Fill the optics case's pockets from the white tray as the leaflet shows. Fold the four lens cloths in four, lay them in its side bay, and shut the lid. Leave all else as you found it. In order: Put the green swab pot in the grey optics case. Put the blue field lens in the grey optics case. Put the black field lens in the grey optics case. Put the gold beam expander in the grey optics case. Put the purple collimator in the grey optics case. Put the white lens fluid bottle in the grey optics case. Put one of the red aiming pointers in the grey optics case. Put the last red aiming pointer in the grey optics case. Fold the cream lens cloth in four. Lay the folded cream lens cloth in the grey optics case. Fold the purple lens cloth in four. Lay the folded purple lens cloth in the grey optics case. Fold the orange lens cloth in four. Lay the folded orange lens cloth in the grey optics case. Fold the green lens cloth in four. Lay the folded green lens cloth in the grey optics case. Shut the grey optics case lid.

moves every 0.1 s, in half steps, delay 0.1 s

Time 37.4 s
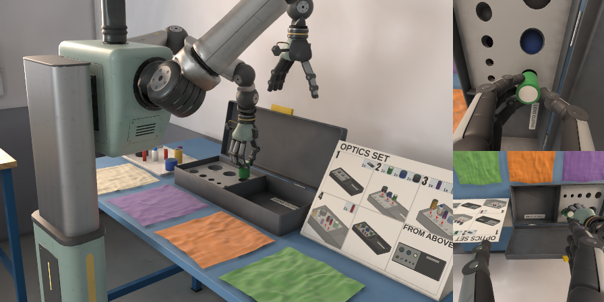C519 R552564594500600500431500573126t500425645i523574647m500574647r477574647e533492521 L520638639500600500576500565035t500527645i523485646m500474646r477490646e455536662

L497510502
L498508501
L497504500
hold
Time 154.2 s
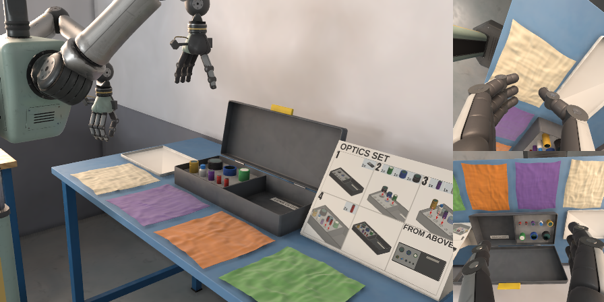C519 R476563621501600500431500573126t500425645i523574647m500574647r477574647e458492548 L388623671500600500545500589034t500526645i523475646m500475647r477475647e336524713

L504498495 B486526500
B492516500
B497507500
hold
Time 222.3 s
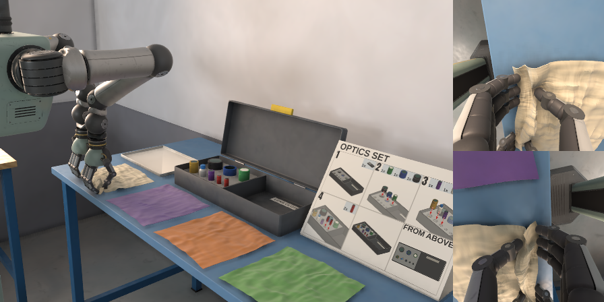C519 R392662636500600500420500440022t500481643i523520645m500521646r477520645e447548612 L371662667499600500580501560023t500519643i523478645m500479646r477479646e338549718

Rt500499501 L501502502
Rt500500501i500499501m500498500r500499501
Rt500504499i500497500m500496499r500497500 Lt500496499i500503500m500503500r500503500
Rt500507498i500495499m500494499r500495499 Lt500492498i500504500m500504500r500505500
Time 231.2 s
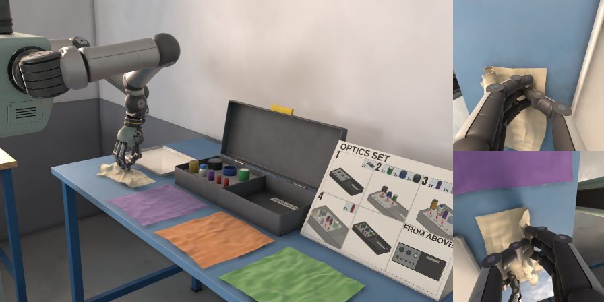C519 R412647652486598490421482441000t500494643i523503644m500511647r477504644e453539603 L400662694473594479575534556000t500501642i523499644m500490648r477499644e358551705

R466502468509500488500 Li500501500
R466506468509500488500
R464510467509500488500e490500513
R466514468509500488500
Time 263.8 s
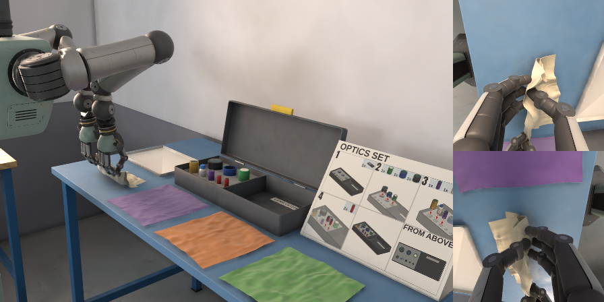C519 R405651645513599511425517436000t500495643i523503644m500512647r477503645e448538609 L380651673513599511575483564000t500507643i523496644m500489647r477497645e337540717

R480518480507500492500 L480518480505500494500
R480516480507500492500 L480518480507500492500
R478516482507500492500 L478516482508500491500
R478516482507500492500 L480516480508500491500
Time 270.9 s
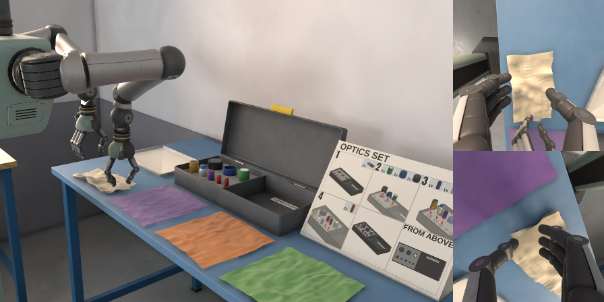C519 R410658641495600499403495476033t500474645i523525646m500525647r477525647e458548598 L376641669500600500576500565058t500539645i523463646m500463647r477463647e332540719

R502512499
R500514497
R500514497
R500510500
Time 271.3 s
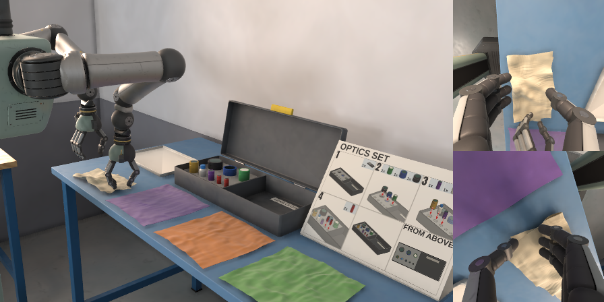C519 R410661641495600499403495476033t500474645i523525646m500525647r477525647e458550598 L376641669500600500576500565058t500539645i523463646m500463647r477463647e332540719

R500506500
R499504498
hold
Rt500498501
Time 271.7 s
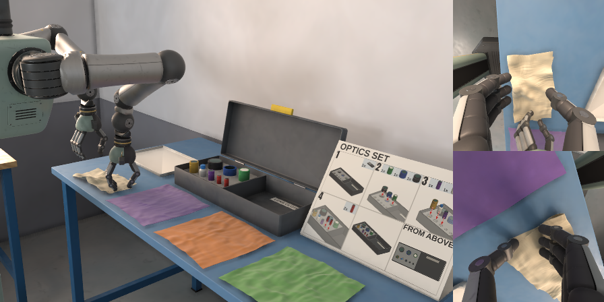C519 R411662641495600499403495476032t500474644i523525646m500525647r477525647e457551598 L376641669500600500576500565058t500539645i523463646m500463647r477463647e332540719

hold
Rt500496501i500502500m500502500r500502500
R496502495500494500500t500495501
R495502494500488500500t500494502
R495504494500486500500t500493502i500502500m500503500r500502500
R495504494500486500500m500502500
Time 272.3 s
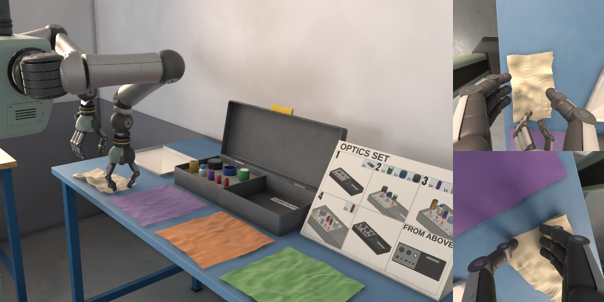C519 R410662641496600499404496471036t500472645i523527647m500527647r477527647e457550599 L376641669500600500576500565058t500539645i523463646m500463647r477463647e332540719

R495504494498486501500t500491501i500504500m500504500r500504500
R497504492500486503500t500493501i500501500m500501500r500501500
R497504492501488502500t500490501i500504500m500504500r500504500
R498504494500490500500t500493501i500501500m500501500r500501500
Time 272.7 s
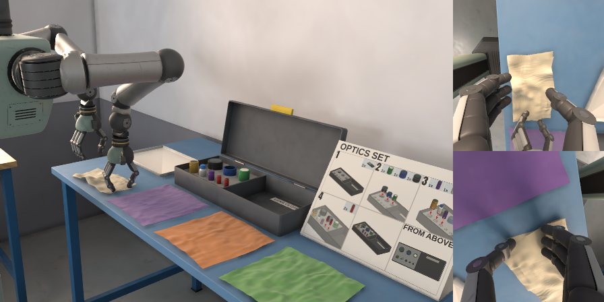C519 R410662640496600499408496461044t500468645i523530647m500530647r477529647e457550599 L375641669500600500576500565058t500539645i523463646m500463647r477463647e332540719

R496504495498490501500t500489500i500505500m500505500r500505500
R498504494498490501500t500492500i500502500m500502500r500502500
R498504494500490500500t500489500i500505500m500505500r500505500
R498504494500490500500t500492500i500502500m500502500r500502500
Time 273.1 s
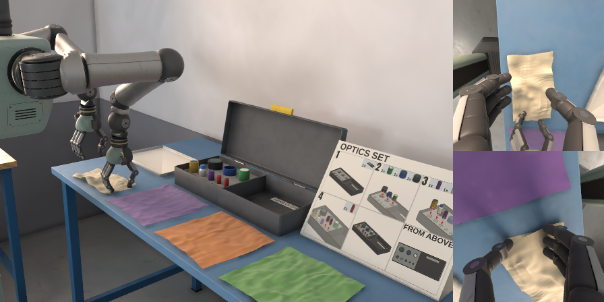C519 R409662639497600499411497455052t500463645i523533647m500533647r477533647e457550600 L375641669500600500576500565058t500539645i523463646m500463647r477463647e332540719

R497504492500492500500t500489500i500505500m500505500r500505500
R497502492500492500500t500492500i500503500m500503500r500503500e500498500
R498502494498492501500t500489500i500506500m500506500r500506500e498496501 Le500494500
R498502494498494501500t500492500i500504500r500503500e502500499
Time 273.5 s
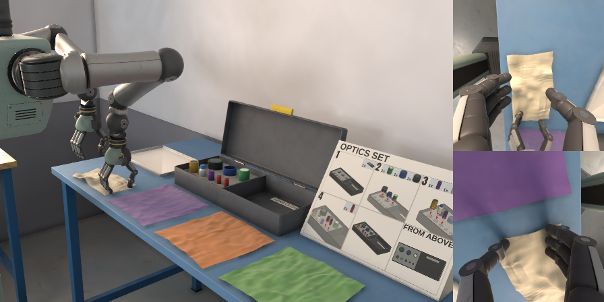C519 R408662638498600499414498450061t500457645i523536646m500536647r477537647e456549600 L376641669500600500576500565058t500539645i523463646m500463647r477463647e332541719

R498502494501494502500t500491500i500506500m500507500r500505500
R497502492501494502500r500504500
R495502494500494500500t500493500i500505500m500508500r500505500
R495502494t500495500m500507500r500504500
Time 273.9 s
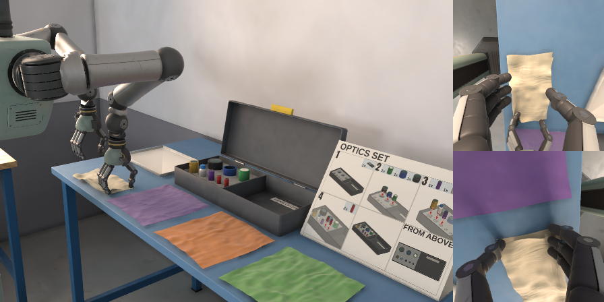C519 R408662637497600499416497446073t500450645i523542647m500542647r477542647e456549599 L376641669500600500576500565058t500539645i523463646m500463647r477463647e332540719

R496502495498498501500
R500500497498498501500t500499500
Rt500501500i500499500r500499500
Rt500507500i500497500m500498500r500497500
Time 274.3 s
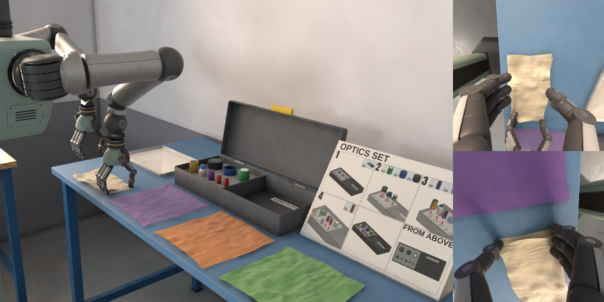C519 R407662637498600498417497444082t500447645i523545647m500547647r477545647e456549600 L376641669500600500576500565058t500539645i523463646m500463647r477463647e332540719

Rt500511500i500495500m500495500r500495500
Rt500513500i500495500m500494500r500495500
R498502497t500510500
Rt500508500i500496500m500496500r500496500
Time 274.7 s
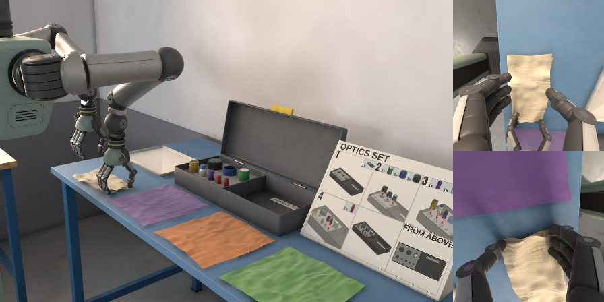C519 R408662637498600499417498444069t500455644i523540647m500543647r477540647e456549600 L376641669500600500576500565058t500539645i523463646m500463647r477463647e332540719

Rt500505500m500496500
R498498497i500497500r500497500 L496498501
R498492497 L492496506
R497484500i500498500m500498500r500498500 L487494510
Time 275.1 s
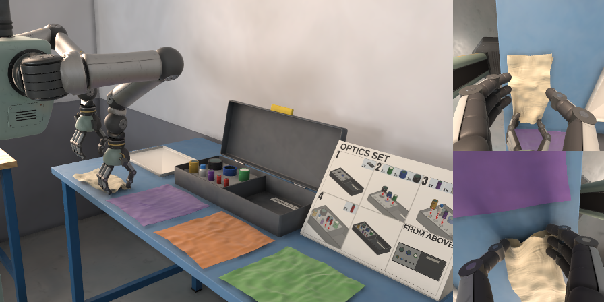C519 R407662636498600498417497444062t500460644i523537647m500539647r477537647e456548600 L375641670500600500576500565058t500539645i523463646m500463647r477463647e330540719

R497478500i500498500m500498500r500498500 L483492513
R494478502500506500500t500500501i500499500m500499500r500499500 L479490516
R491480505500514500500i500501500r500501500 L479490516
R489484509500522500500t500496500i500505500m500503500r500505500e495490509 L481490515
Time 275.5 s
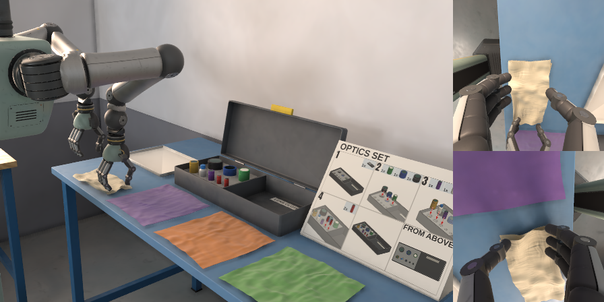C519 R407658637498600498416497447059t500460645i523536647m500538647r477536647e456546600 L372639673500600500576500565058t500539645i523463646m500463647r477463647e324539721

R487486513500528500500t500500499i500502500m500501500r500502500 L482490516
R485490514500532500500t500497500i500504500m500503500r500504500 L482492516
R483492513500534500500t500499500i500501500m500501500r500501500 L481492515
R484490515500534500500t500497500i500503500m500503500r500503500 L481490515
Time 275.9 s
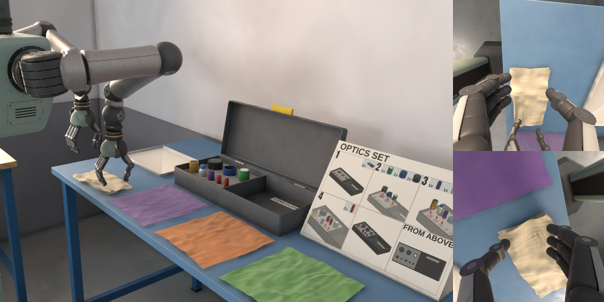C519 R404655640497600499407497463062t500459645i523539647m500539647r477539647e455545602 L368638677500600500576500564058t500539645i523463646m500463647r477463647e319537722

R484490515500534500500t500499500i500501500m500501500r500501500 L481490515
R483490513500534500500i500501500r500501500 L481492515
R483490513500532500500t500501500m500499500 L481492515
R483490513500532500500 L481492515
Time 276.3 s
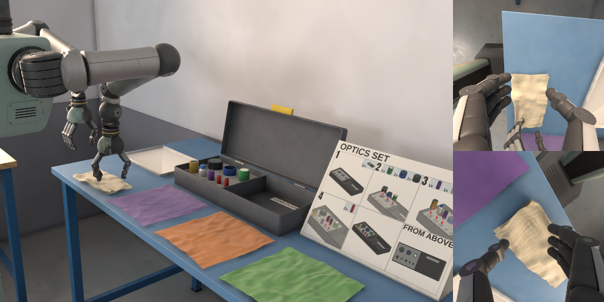C519 R400653644497600500400497492065t500457645i523540647m500541647r477541647e453547605 L363636681500600500576500564058t500539645i523463646m500463647r477463647e310537724

R482490516500534500500i500499500r500499500 L482490516
R484490515500534500500t500503500m500499500 L482492516
R483490513501534502500t500501500e487500513 L481492515
R483494513500534500500t500501500 L480492513e470496498
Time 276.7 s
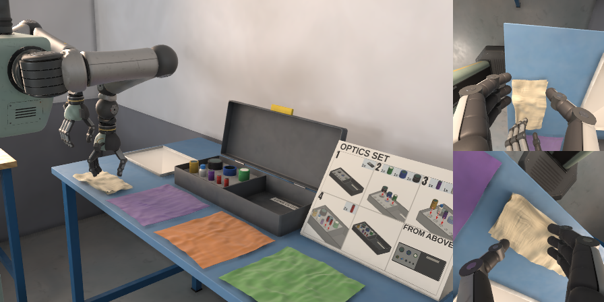C519 R396651648497600500402497518063t500459645i523540647m500540647r477540647e450548608 L359634685500600500576500565058t500539645i523463646m500463647r477463647e303537724

R484494515500532500500t500505500i500497500m500497500r500497500 L481492515
R484498515500534500500t500502500i500498500m500498500r500498500 L481492515
R484502512500534500500t500503500i500498500m500498500 L481494515
R484504512500532500500t500499500 L481494515
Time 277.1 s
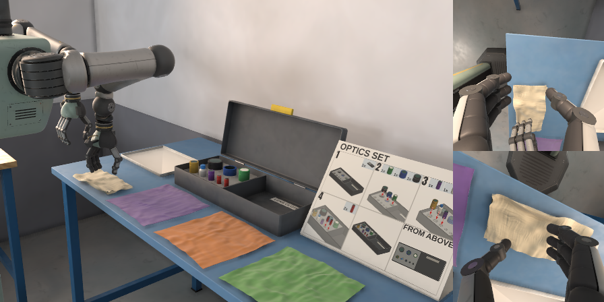C519 R393651652497600501410497542059t500461645i523538647m500538647r477538647e448550611 L355633689500600500576500564058t500539645i523463646m500463647r477463647e296537723

R485506514502534499500 L481492515
R484508512502534499500t500499500 L481492515
R484508512500532500500 L480494513
R487508510501528502500 L483494511
